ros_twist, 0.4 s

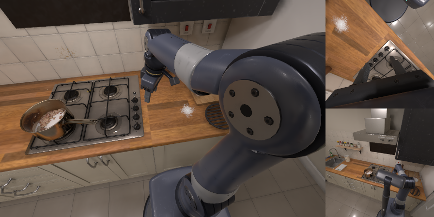R 421 118 256, 9 15 -98, -85 52 0, 60. Base. Head -10 52. Camera 15 141 675, 61 -11 -79, -17 -99 0

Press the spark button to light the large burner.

finished: true
